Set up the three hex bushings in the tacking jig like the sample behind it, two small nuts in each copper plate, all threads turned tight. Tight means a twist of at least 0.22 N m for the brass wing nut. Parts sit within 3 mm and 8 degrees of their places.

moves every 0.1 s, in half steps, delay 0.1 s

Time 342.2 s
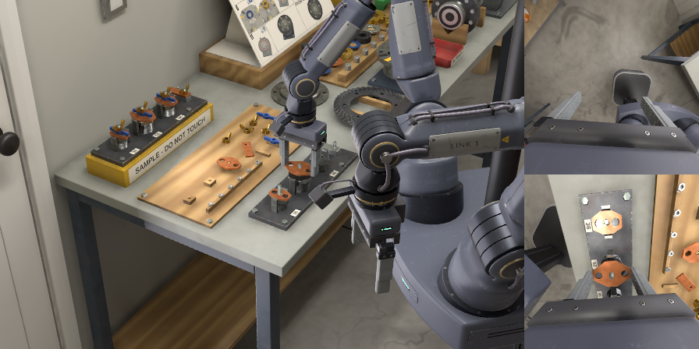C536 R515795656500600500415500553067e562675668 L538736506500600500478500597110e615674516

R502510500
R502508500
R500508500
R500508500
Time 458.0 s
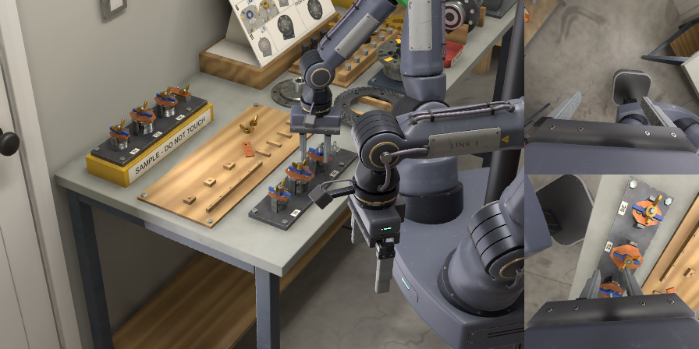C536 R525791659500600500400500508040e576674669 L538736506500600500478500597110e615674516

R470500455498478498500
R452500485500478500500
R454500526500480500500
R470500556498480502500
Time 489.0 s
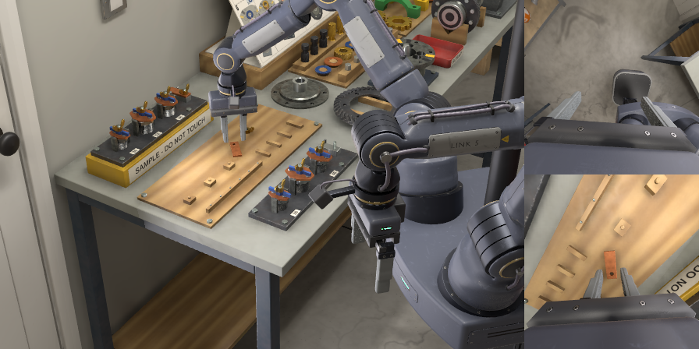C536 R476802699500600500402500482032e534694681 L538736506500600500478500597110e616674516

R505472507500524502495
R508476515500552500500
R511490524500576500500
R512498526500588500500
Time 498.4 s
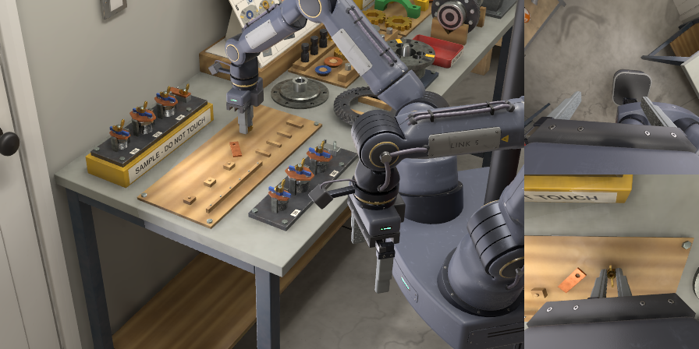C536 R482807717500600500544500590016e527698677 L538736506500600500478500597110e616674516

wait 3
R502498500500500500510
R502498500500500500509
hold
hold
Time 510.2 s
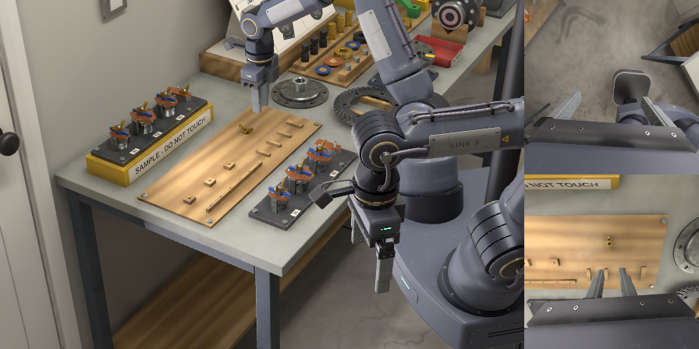C536 R490789714500600499545500589027e545685677 L538736506500600500478500597110e616674516

R465554517
R487542508
R498524502
R500512500
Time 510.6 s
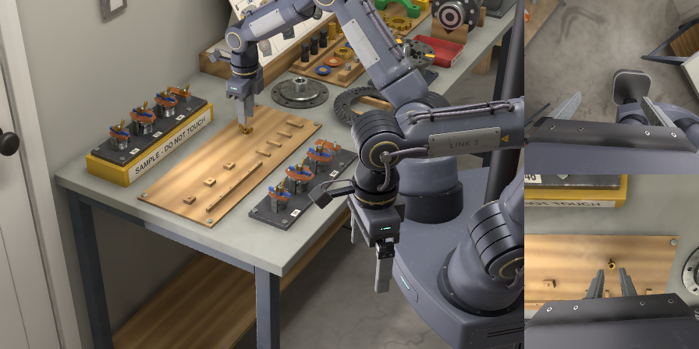C536 R482799717500600500544500590027e534693680 L538736506500600500478500597110e616674516

R502506500
R502500500500500500500
hold
hold
hold
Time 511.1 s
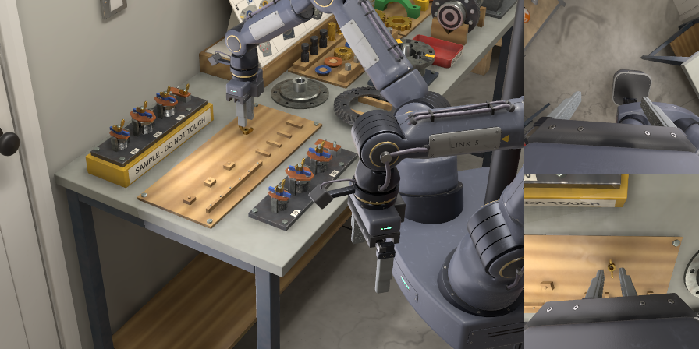C536 R482800717500600500544500590027e534694681 L538736506500600500478500597110e616674516

hold
R502514498
R502528498
R502530498
R504526499
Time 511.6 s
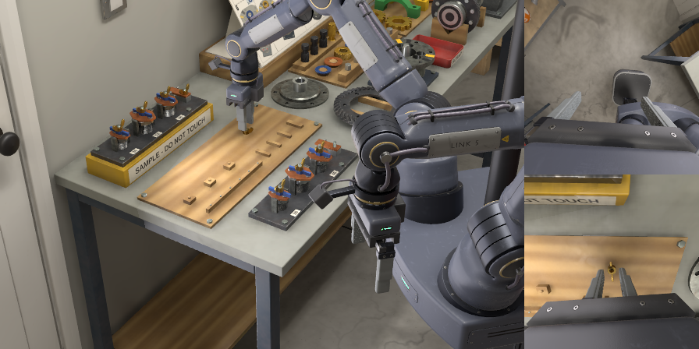C536 R482804717500600500544500590027e532696681 L538736506500600500478500597110e616674516

R502516500
R502506500
hold
R502500498
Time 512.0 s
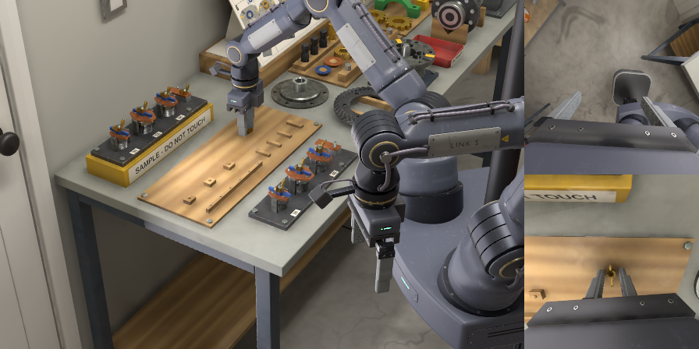C536 R482807717500600500544500590027e531698682 L538736506500600500478500597110e616674516

R502498498500502500473
hold
R502498498500500500500
hold
hold
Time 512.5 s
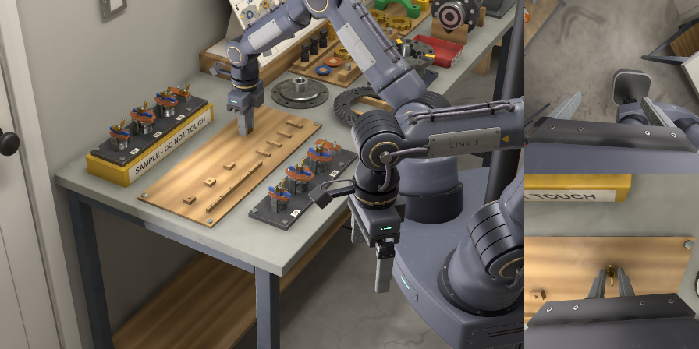C536 R482808717500600500545500589017e531698682 L538736506500600500478500597110e616674516

hold
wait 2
R502476500
R504450499500498500500
R513420494500490500500
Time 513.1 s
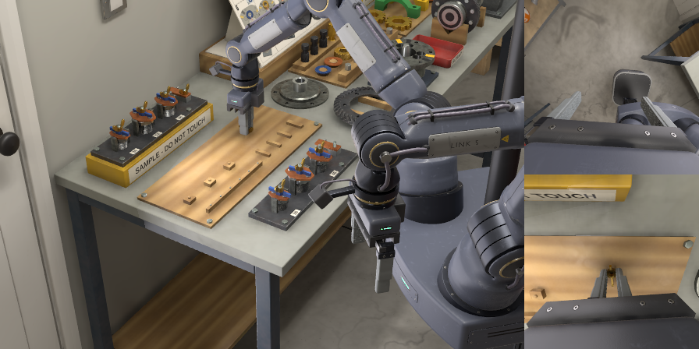C536 R482806717500600500545500589016e531697682 L538736506500600500478500597110e616674516

R528406486500476500500
R554418476500456500500
R578448465500438500500
R595476457500422500500
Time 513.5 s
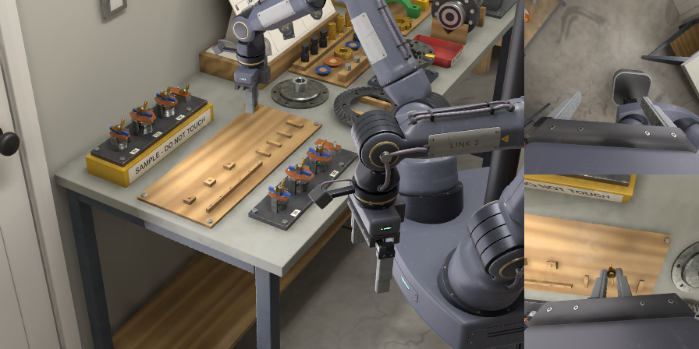C536 R488789714500600500528500596016e543686678 L538736506500600500478500597110e616674516

R604492451500412500500
R606500451500410498500
R610502449500408498500
R606500453498412500500
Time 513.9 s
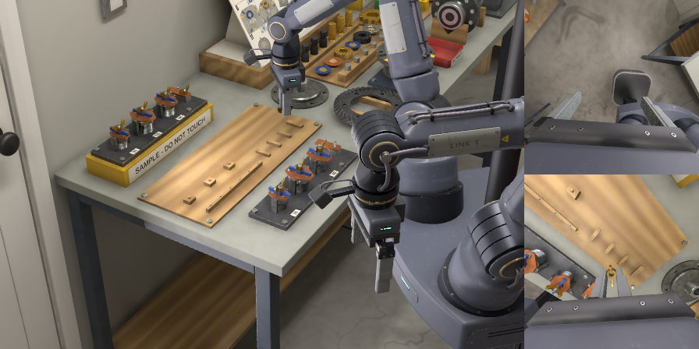C536 R510786704500600500465499594016e562677673 L538736506500600500478500597110e615674516

R604500453498412500500
R589502458500424498500
R567506467500442498500
R543522482500464500500
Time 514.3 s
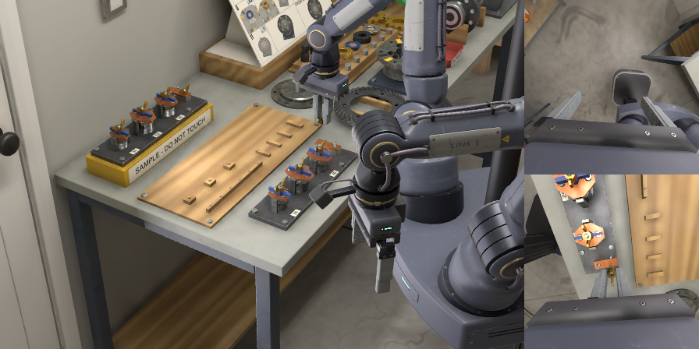C536 R531787694500600500417500555016e578672666 L538736506500600500478500597110e615674516

R522538491500482500500
R508542497
R502534500500498500500
R500520500
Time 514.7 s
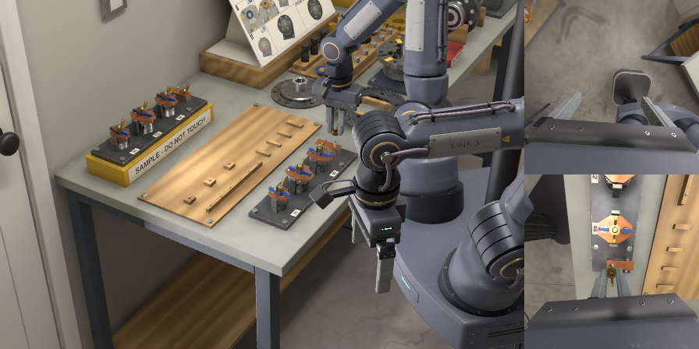C536 R537794691500600500408500540016e577672666 L538736506500600500478500597110e615674516

R500508500
hold
R502500500
hold
hold
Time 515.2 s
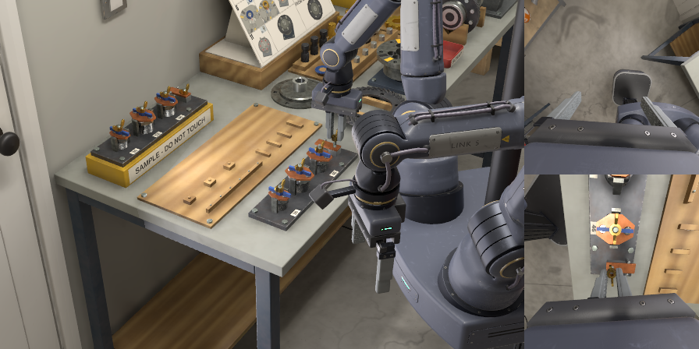C536 R537796691500600500408500540016e574673668 L538736506500600500478500597110e615674516

hold
R500500500
R500504500
R500506500
R502508500
R502510500
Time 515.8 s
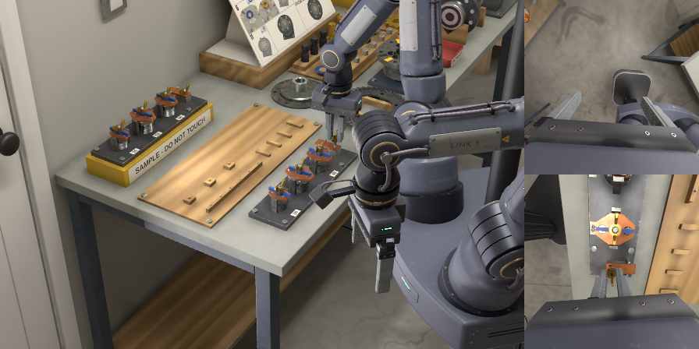C536 R537797691500600500408500540016e573673668 L538736506500600500478500597110e615674516

R502510500
R502508498
R502508498
R502508500
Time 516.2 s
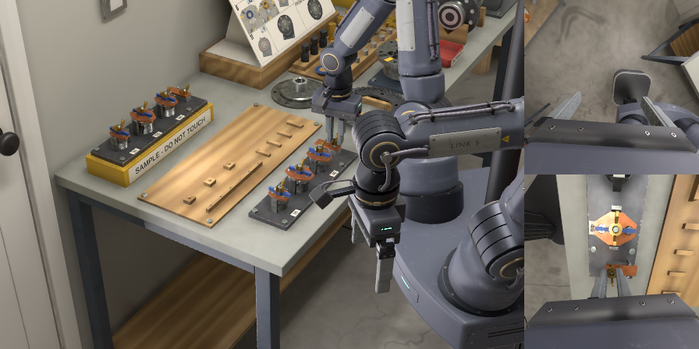C536 R537800692500600500408500540016e571674670 L538736506500600500478500597110e615674516

hold
R502498500
hold
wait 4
R500500498500546500500
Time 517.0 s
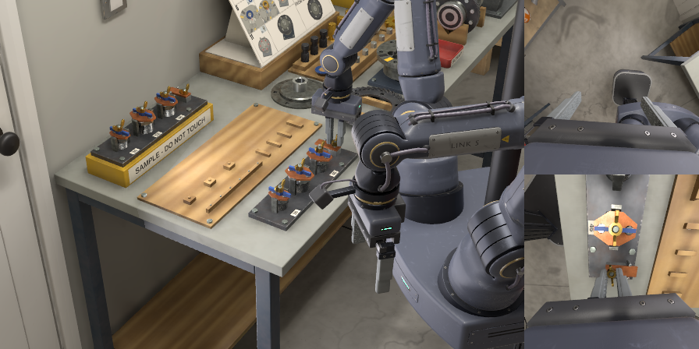C536 R537800692500600500408500540016e570674670 L538736506500600500478500597110e615674516

R501500496500592500500
R501502496500608500500
R501502496498602500524
R500502498498564500500
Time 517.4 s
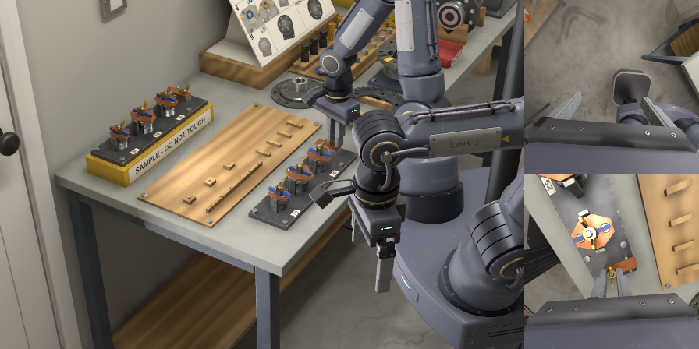C536 R537800692500600501441500581016e570674670 L538736506500600500478500597110e615674516

R500502498500524500500
hold
hold
hold
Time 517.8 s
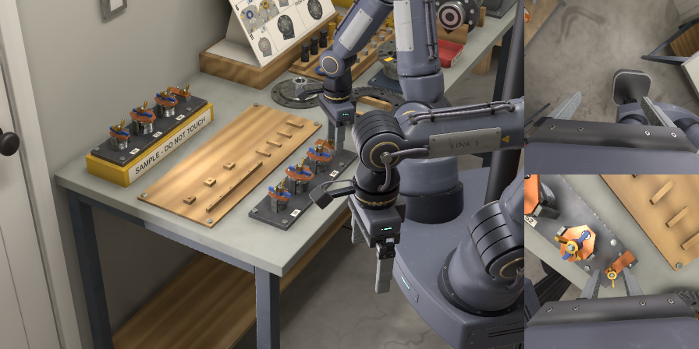C536 R537801691500600500467500594040e570674670 L538736506500600500478500597110e615674516

R506496499500498500500
R531490492500492500500
R555486484500484500500
R547490467500478500500
